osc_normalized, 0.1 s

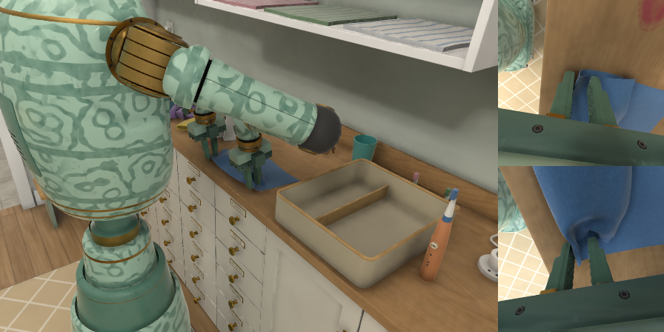R 365 -116 23, 15 0 -99, 99 0 15, 18. L 358 106 19, 14 0 -99, 99 -1 14, 18. Base. Camera -200 -851 600, 52 70 -49, 81 -58 3

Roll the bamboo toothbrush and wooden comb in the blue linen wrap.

[0.002, -0.001, 0.006, 0.000, 0.000, 0.000, 0.67, 0.002, 0.000, 0.007, 0.000, 0.000, 0.000, 0.67, 0.000, 0.000, 0.000]
